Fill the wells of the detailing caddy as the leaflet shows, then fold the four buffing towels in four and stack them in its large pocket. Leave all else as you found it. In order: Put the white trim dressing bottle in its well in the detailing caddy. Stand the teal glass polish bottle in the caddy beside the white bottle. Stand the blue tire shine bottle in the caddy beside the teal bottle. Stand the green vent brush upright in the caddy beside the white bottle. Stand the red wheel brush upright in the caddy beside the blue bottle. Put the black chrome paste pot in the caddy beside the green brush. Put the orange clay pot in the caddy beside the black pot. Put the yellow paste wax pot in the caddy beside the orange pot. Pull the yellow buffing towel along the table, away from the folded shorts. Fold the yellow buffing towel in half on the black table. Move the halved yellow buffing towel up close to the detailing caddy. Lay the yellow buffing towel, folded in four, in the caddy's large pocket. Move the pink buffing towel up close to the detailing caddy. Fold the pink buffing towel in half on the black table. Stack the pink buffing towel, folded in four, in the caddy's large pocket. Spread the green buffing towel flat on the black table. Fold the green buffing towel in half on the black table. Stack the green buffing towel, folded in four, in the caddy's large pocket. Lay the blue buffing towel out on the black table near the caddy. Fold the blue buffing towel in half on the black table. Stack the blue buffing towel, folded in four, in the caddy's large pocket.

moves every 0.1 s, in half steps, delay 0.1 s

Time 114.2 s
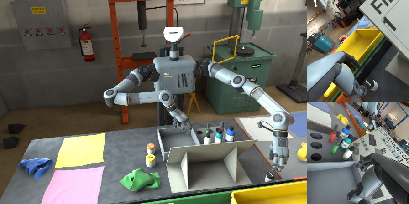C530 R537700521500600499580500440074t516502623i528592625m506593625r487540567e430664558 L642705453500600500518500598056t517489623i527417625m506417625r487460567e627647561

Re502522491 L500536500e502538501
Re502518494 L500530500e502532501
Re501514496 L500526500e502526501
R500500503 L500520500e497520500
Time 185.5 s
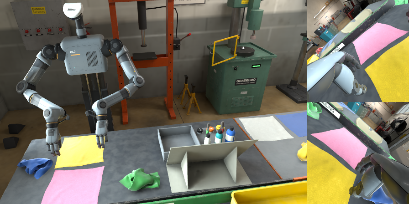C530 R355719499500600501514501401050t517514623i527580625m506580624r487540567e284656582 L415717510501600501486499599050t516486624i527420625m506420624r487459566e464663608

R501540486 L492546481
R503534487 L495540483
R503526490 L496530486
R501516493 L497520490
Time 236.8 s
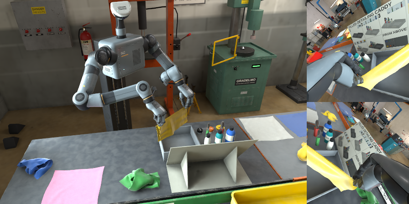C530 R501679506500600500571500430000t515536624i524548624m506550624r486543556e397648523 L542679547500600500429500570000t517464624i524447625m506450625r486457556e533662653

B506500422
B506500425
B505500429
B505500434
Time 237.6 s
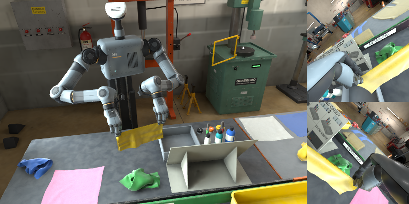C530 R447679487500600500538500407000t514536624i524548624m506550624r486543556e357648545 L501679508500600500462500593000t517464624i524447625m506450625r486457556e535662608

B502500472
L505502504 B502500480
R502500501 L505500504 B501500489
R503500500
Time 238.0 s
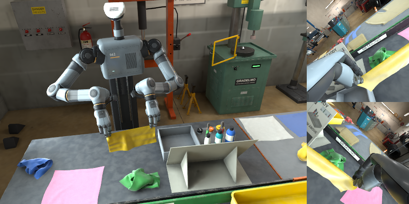C530 R436679486500600500530500405000t514536624i524548624m506550624r486543556e350648551 L492679503500600500470500595000t517464624i524447625m506450625r486457556e533662598

R501500498
hold
L503502500
hold
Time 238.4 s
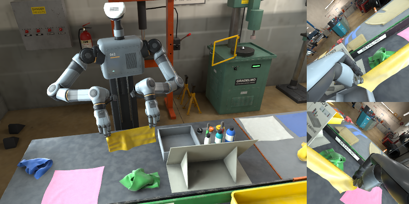C530 R436679486500600500530500405000t514536624i524548624m506550624r486543556e349648552 L492679503500600500470500595000t517464624i524447625m506450625r486457556e532662598

hold
R500500500 L500500500
hold
hold
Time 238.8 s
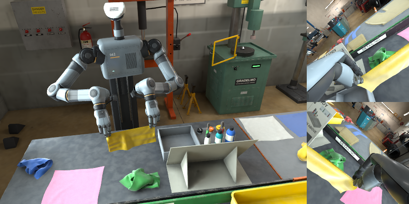C530 R436679486500600500530500405000t514536624i524548624m506550624r486543556e350648552 L492679503500600500470500595000t517464624i524447625m506450625r486457556e532662598

hold
hold
hold
hold
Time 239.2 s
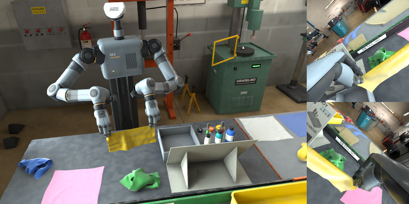C530 R436679486500600500530500405000t514536624i524548624m506550624r486543556e350648552 L492679503500600500470500595000t517464624i524447625m506450625r486457556e532662598

R500504500 L502506501
R500518500e500518500 L502518501e502518501
R498534499e500536500 L500536500e500536500
R498546499e499544502 L501548498e500544500
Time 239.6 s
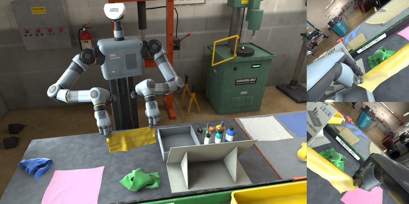C530 R436682486500600500530500405000t514536624i524548624m506550624r486543556e350650552 L492682503500600500470500595000t517464624i524447625m506450625r486457556e532663598

R498550499e498542503 L501550498e500544503
R498550499e499542502 L500548500e500544503
R500538500e500542500 L500538500e500542500
R500520500e500530497 L502520501e501530496
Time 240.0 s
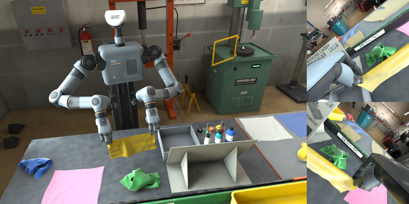C530 R436693486500600500530500405000t514536624i524548624m506550624r486543556e349660552 L492693503500600500470500595000t517464624i524447625m506450625r486457556e532673598

hold
hold
L500500500
hold
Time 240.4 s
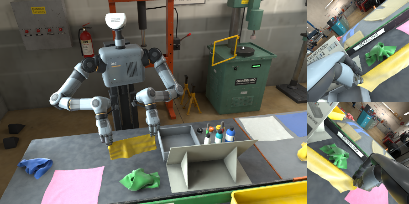C530 R436694486500600500530500405000t514536624i524548624m506550624r486543556e350663552 L492694503500600500470500595000t517464624i524447625m506450625r486457556e532677598

hold
hold
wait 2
R493504505500504500500 L498504496500504500500
R487510507500510500500 L495508491500510500500
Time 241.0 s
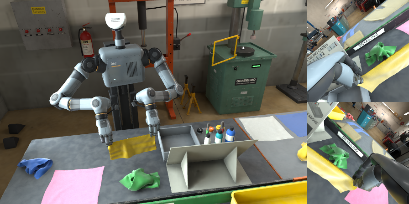C530 R436694486500600500530500405000t514536624i524548624m506550624r486543556e350663552 L492694503500600500470500595000t517464624i524447625m506450625r486457556e532677598

R479516514500518500500 L489518481500518500500
R474524520500522500500 L485526478498522499500
R476530524497518500500 L486532492496518499500
R483534527494510501500 L490534512494512501500
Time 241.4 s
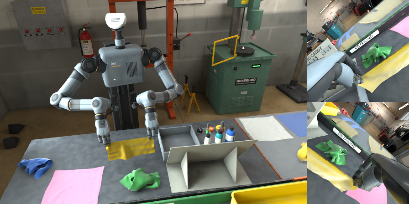C530 R432698489500600500519500402000t514536624i524548624m506550624r486543556e348665555 L490698499500600500481500598000t517464624i524447625m506450625r486457556e532676597

R491534531494504501500 L496536525493506499500
R493532531493502499500 L498534529491502498500
R495534529493500499500 L496534530491500498500
R493536531491498498500 L497534533491500498500
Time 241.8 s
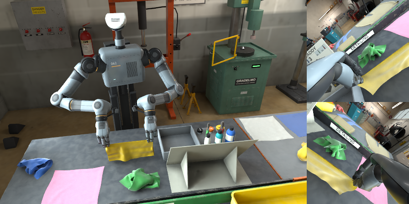C530 R429705495501600496513496401000t514536624i524548624m506550624r486543556e345668562 L488705503501600495487505599000t517464624i524447625m506450625r486457556e534679604

R494534533490500500500 L497534533490500500500
R494534536490500500500 L497534533488500498500
R495534535488500498500 L498532534488500498500
R494536533488500498500 L497532536490500500500
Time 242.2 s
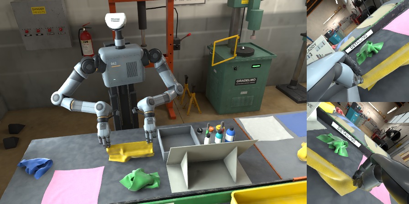C530 R428712502502599489513489402000t514536624i524548624m506550624r486543556e342670570 L487712510502599487487513598000t517464624i524447625m506450625r486457556e534682614

R494534533488498498500e487502533 L497532533491500498500e505506545
R495532532490498500500e488500531 L495532532490500497500e505504542
R493530531490500500500e491502531 L496528530488500498500
R495530529491500498500 L498528529491500498500
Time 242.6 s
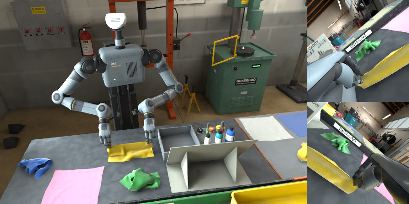C530 R427719509503598480513480403000t514536624i524547624m506550624r486543556e340671578 L486719517503598480487520597000t517464624i524447625m506450625r486457556e535684623

R495528529491500498500 L499526527491500498500
R496526527490498500500 L499526527491500498500
R494526526492498501500 L499526527491500498500
R494526526493500499500 L497524526491500498500
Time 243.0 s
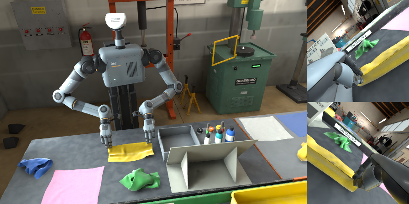C530 R427725515504596473513473405000t514536624i524547624m506550624r486543556e339672585 L485725523504596473487527595000t517464624i524447625m506450625r486457556e534685632

R496524525491500498500 L498522524493500499500
R495522522493500499500 L500522523493500499500
R496518517494500501500 L499518517493500499500
R497512510496500499500 L501512511
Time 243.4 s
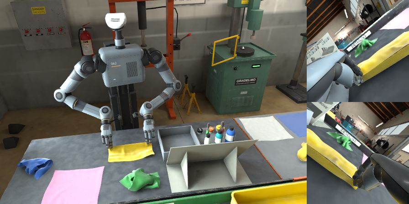C530 R426729520504595468513468406000t514536624i524547624m506550624r486543556e338673590 L484729528504595468487532594000t517464624i524447625m506450625r486457556e533685639

R498506503
L502502501
hold
hold
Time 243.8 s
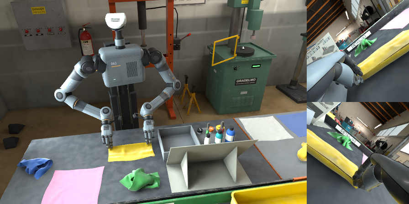C530 R426731521505594466512466407000t514536624i524547624m506550624r486543556e338673591 L484731529504594466487534593000t517464624i524447625m506450625r486457556e532685641

R499500502t506529488i499487494 L502498501
R498500503t504518493i500497498m500498497r500499502 L502498504t502482493i500505497m500504496r500501502
R498498506t503497499i502517503m500515500r500499505 L502498507t500504499i501486501m500486500r500501505
R498498506t502481499i503528501m500525500r500497508 L502496507t500519499i502480500m500475500r500504507
R498498506t502476501i502526500m500523501r500498507 L499494507t499524500i502477500m500478500r500503507
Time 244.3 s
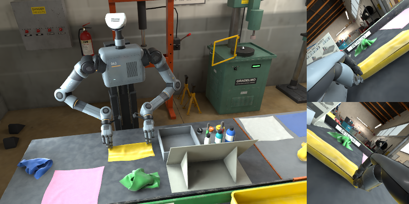C530 R426730522505594466512466407000t515538623i524552625m506553624r487542558e338673592 L484731530504594466487534593000t517462624i524444625m506447624r487458558e532685641

R501494508t500481500i502518498m500517500r500499505 L497494507m500482500r500500506
R500490510503500500500t500492500i501508499m500507500r500500503 L497492510503500500500t500508500m500492500r500499504
R498486512506500502500i500502500 L498486512504500501500i500498500
R500480510509500502500e492490491 L498478512509500502500
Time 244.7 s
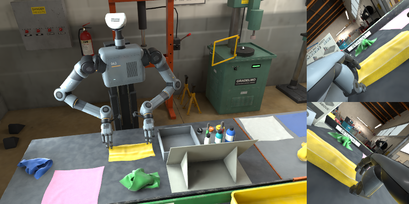C530 R425729524505594467512466407045t517516623i526578624m506578624r487540566e337672593 L484729532505594467487533593046t517485624i526422625m506423625r487460566e533685643

R501474508512498502500 L498474509512502502500
R499468504513494503500 L499470504514506501500e521490481
R499466502515490504500 L502466501517510501500e527488473
R499464494517484504500 L501464496517516501500e533482465
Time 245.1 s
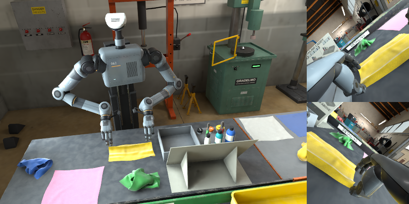C530 R425724526504597475515474405046t517515624i526578625m506578624r487540567e335669591 L484724534503597474489526596046t517485624i526422625m506422625r487460567e535683641

R500466490517478504500 L501466493517522501500
R502470491515478504500 L501470493516522500500
R502476494512482504500 L501476493513518500500
R502486497506490502500 L500488497507510501500
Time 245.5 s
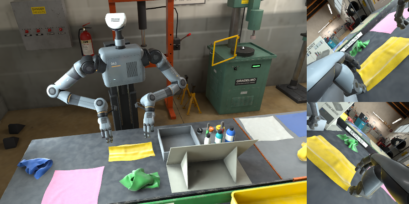C530 R425717525504599487529487405046t517515624i526578625m506578624r487540567e331661583 L484717533500599486503514599046t517485624i526422625m506422625r487460567e543679633

L498496499
hold
hold
R503500500500496500500t500498500i500502500m500502500 L499500494500506500500t500502500i500498500m500498500
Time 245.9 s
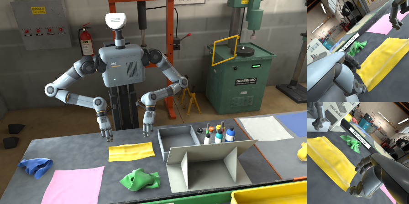C530 R425715525503599490534489406046t517515624i526578625m506578624r487540567e330659581 L484715533499599490507510599046t517485624i526422625m506422625r487460567e544677631

R506502499502488501500 L497500488501512498500
R513502500503480502500 L492502478503518500500
R518502499503474502500 L487504469504526498500
R521502499503470502500 L485502465504532498500
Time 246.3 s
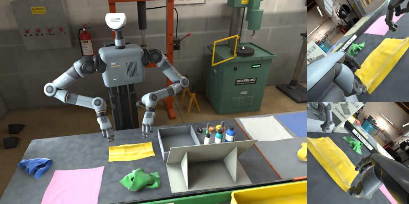C530 R427716525503600491542491410049t516514624i527580625m506580624r487540567e329658579 L483716530499600491515509598050t517486624i527420625m506420625r487460567e546676628

R523502500503466502500 L484502462504534498500
R523502500503466502500 L484502462504534498500
R523502500503468502500 L483502463503534500500
R523500500503468502500 L483502463503534500500
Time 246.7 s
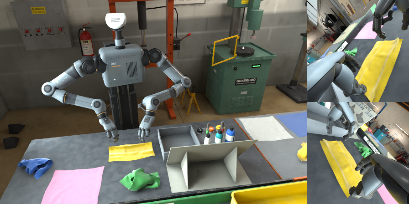C530 R432716525503600494563494422049t516513624i527580625m506580624r487540567e330654572 L479716522499600494540506592050t517486624i527420625m506420625r487460567e549671616

R523502500503466502500 L486502463504532498500
R523502500503466502500 L486502463504532498500
R524504502504466501500 L483502463504534498500
R526504500504468501500 L482502465503534500500
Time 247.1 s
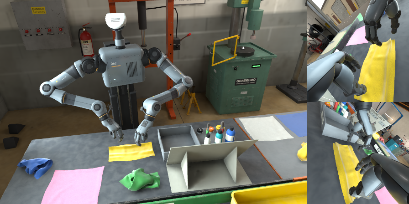C530 R437717525501600497580497441049t516513624i527580625m506580624r487540567e331650564 L476717514499600497561503579050t517486624i527420625m506420625r487460567e549665603

R526506500503468502500 L481506469503534500500
R527508501503466502500 L480508477503534500500
R529508502502466501500 L477510481503534500500
R530512501500466500500 L474514484500532500500
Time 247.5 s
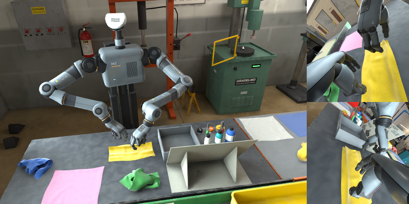C530 R442718526500600500593500463049t516513624i527580625m506580624r487540567e335647556 L472718508500600500580500560050t517486624i527420625m506420625r487460567e547659591

R532514502500468500500 L473516489500532500500
R532516502502468501500e535492456 L473518492500534500500
R532516502502466501500 L472518493500534500500
R533518501500466500500 L472522493500534500500
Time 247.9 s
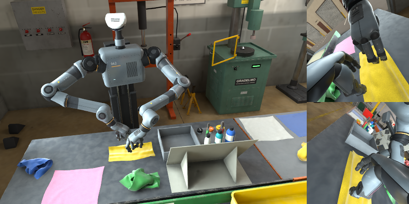C530 R449722526500600500599500487049t516513624i527580625m506580624r487540567e342646547 L466722505500600500592500538050t517486624i527420625m506420625r487460567e541657583

R532522502501468498500 L472524493500532500500
R524528502500476500500 L480528497500524500500
R514530501500486500500 L488530498500514500500
R506530502500494500500 L494530501500506500500
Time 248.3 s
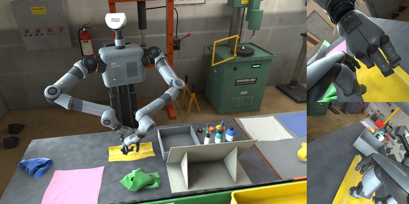C530 R455727526500600500599500511049t516513624i527580625m506580624r487540567e350646539 L460727504500600500599500516050t517486624i527420625m506420625r487460567e532658576

R502528501 L499528502
R500522500 L500522500
R500516500 L501516498
R498512499 L500510500e498498496
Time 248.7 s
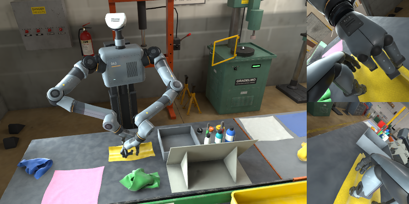C530 R456733526500600500599500513049t516513624i527580625m506580624r487540567e353649539 L459733503500600500599500513050t517486624i527420625m506420625r487460567e529660576

R500508500 L499508502
hold
Li500500499
hold
